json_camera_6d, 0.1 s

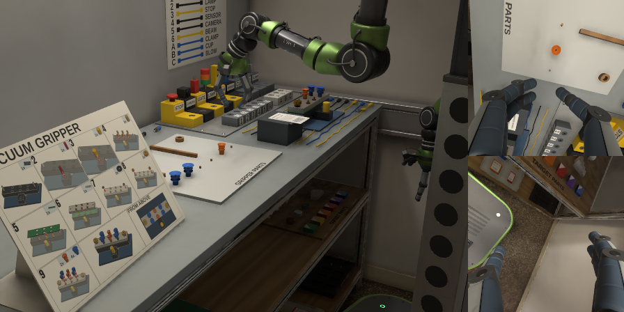R 606 78 1851, -15 64 75, -3 -76 64, 126, tips 0 -75 146, 12 74 147, -12 74 147. L -1 -160 1637, 2 94 35, -95 -9 30, 30, tips 0 24 146, 12 -23 147, -12 -23 146. Base. Camera 1440, 1 -94 -35
{"right": {"position": [0.606, 0.078, 1.851], "rotation": [-0.988, -0.070, -0.136, -0.034, -0.764, 0.644], "gripper": 0.126, "thumb": [0.000, -0.075, 0.146], "index": [0.012, 0.074, 0.147], "middle": [-0.012, 0.074, 0.147]}, "left": {"position": [-0.001, -0.160, 1.637], "rotation": [-0.315, 0.339, -0.887, -0.949, -0.089, 0.303], "gripper": 0.030, "thumb": [0.000, 0.024, 0.146], "index": [0.012, -0.023, 0.147], "middle": [-0.012, -0.023, 0.146]}, "base": [0.000, 0.000, 0.000]}

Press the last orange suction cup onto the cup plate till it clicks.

{"right": {"position": [0.606, 0.078, 1.851], "rotation": [-0.988, -0.071, -0.136, -0.034, -0.764, 0.645], "gripper": 0.126, "thumb": [0.000, -0.075, 0.146], "index": [0.012, 0.074, 0.147], "middle": [-0.012, 0.074, 0.147]}, "left": {"position": [-0.031, -0.112, 1.610], "rotation": [-0.247, 0.337, -0.909, -0.969, -0.069, 0.237], "gripper": 0.030, "thumb": [0.000, 0.023, 0.146], "index": [0.012, -0.022, 0.147], "middle": [-0.012, -0.022, 0.146]}, "base": [0.000, 0.000, 0.000]}
